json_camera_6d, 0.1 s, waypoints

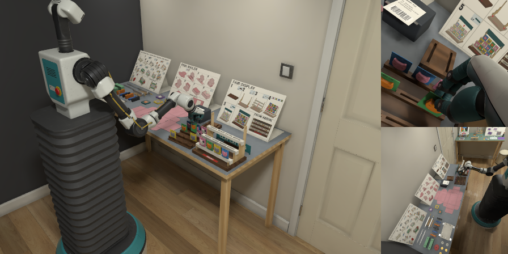R 21 -27 1924, -5 82 57, 66 -40 64, 0, tips 15 40 124, 23 53 125, 7 51 125, -10 41 57, -22 41 52. Base. Camera 1798, 0 -88 -47
{"arm": {"position": [0.021, -0.027, 1.924], "rotation": [-0.753, -0.406, 0.517, 0.656, -0.405, 0.637], "gripper": 0.000, "thumb": [0.015, 0.040, 0.124], "index": [0.023, 0.053, 0.125], "middle": [0.007, 0.051, 0.125], "ring": [-0.010, 0.041, 0.057], "little": [-0.022, 0.041, 0.052]}, "base": [0.000, 0.000, 0.000]}

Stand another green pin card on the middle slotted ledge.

{"arm": {"position": [0.033, -0.029, 1.891], "rotation": [-0.752, -0.422, 0.507, 0.656, -0.399, 0.640], "gripper": 0.001, "thumb": [0.016, 0.050, 0.121], "index": [0.022, 0.049, 0.124], "middle": [0.006, 0.047, 0.123], "ring": [-0.010, 0.041, 0.058], "little": [-0.021, 0.041, 0.052]}, "base": [0.000, -0.001, 0.000]}
